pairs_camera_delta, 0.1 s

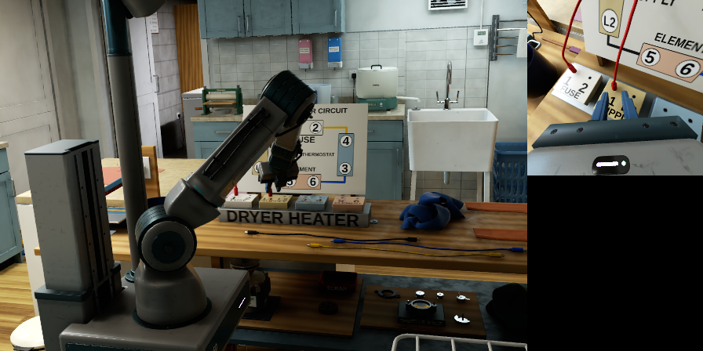R 29 38 1680, -14 53 84, 97 -11 23, 23. Base. Camera 556, -5 -97 -25

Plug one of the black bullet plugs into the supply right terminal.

position x=-1 y=-11 z=-24 rotation rx=-5.8 ry=+8.3 rz=+1.1 | base forward=+0 left=+0 turn_left=+0.0
